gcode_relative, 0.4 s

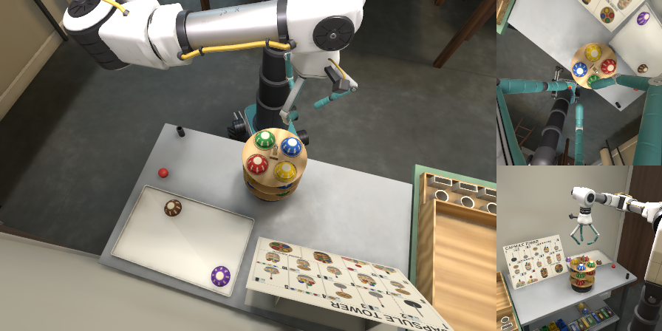R 436 -118 356, 0 0 -100, -38 -92 0, 47, tips 0 -30 170, 26 15 170, -26 15 170. Base. Camera 764 -328 879, -40 10 -91, 27 96 -1

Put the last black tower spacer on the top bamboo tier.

G91 G1 X-24.6 Y-60.3 Z-58.2 A0.0 B-0.1 C0.8 S37.5
M100 (thumb) 0.0 3.9 -1.5
M100 (index) -4.1 -2.2 -1.4
M100 (middle) 3.7 -2.3 -1.3
